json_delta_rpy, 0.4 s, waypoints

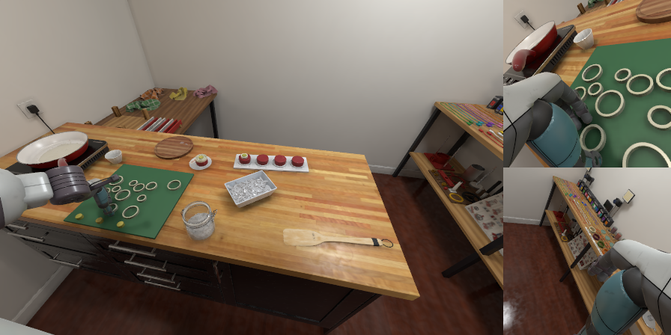R 422 -584 1307, 0 0 -100, 69 -72 0, 119, tips 21 -14 152, 30 130 154, 6 130 155. L 484 640 932, 0 0 -100, -62 -79 0, 47, tips 21 -24 153, 30 -92 155, 5 -91 155. Base. Head 12 41. Camera 149 17 1525, 74 15 -66, 20 -98 0

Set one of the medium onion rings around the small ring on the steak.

{"right": {"position": {"x": 0.1, "y": -0.4, "z": -0.3}, "thumb": {"thumb_x": -0.1, "thumb_y": 0.0, "thumb_z": 0.0}}, "left": {"position": {"x": -0.2, "y": 0.0, "z": -2.5}, "rotation": {"roll": 0.1, "pitch": -0.1, "yaw": 0.0}, "thumb": {"thumb_x": 0.0, "thumb_y": -0.1, "thumb_z": 0.0}, "index": {"index_x": 0.0, "index_y": 0.1, "index_z": 0.0}, "middle": {"middle_x": 0.0, "middle_y": -0.1, "middle_z": 0.0}}, "base": {"forward": 0.0, "left": 0.2, "turn_left": 0.0}}
